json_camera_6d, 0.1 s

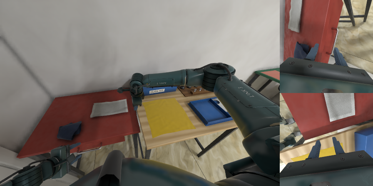R -31 78 599, -9 63 77, -18 -77 61, 40. L -329 306 503, 11 14 98, 17 97 -16, 50. Base. Camera 1380, 0 -76 -65
{"right": {"position": [-0.031, 0.078, 0.599], "rotation": [-0.980, 0.080, -0.183, -0.177, -0.771, 0.612], "gripper": 0.040}, "left": {"position": [-0.329, 0.306, 0.503], "rotation": [0.980, -0.181, -0.079, 0.167, 0.973, -0.158], "gripper": 0.050}, "base": [0.000, 0.000, 0.000]}

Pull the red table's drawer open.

{"right": {"position": [-0.031, 0.078, 0.599], "rotation": [-0.980, 0.081, -0.183, -0.178, -0.770, 0.612], "gripper": 0.040}, "left": {"position": [-0.334, 0.330, 0.519], "rotation": [0.983, -0.164, -0.079, 0.156, 0.983, -0.096], "gripper": 0.050}, "base": [0.000, 0.000, 0.000]}
